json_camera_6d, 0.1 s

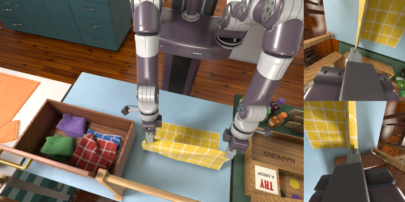R -7 149 735, 3 79 61, -5 61 -79, 2. L 293 203 700, -5 78 62, 26 -59 76, 2. Base. Camera 1657, 1 -55 -84
{"right": {"position": [-0.007, 0.149, 0.735], "rotation": [0.998, 0.009, -0.054, -0.049, 0.614, -0.788], "gripper": 0.002}, "left": {"position": [0.293, 0.203, 0.700], "rotation": [-0.964, -0.199, 0.176, 0.262, -0.592, 0.763], "gripper": 0.002}, "base": [0.000, 0.000, 0.000]}

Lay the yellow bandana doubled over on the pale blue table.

{"right": {"position": [-0.004, 0.144, 0.753], "rotation": [1.000, -0.001, -0.020, -0.016, 0.588, -0.809], "gripper": 0.002}, "left": {"position": [0.300, 0.195, 0.722], "rotation": [-0.965, -0.187, 0.182, 0.258, -0.566, 0.783], "gripper": 0.000}, "base": [0.000, 0.000, 0.000]}
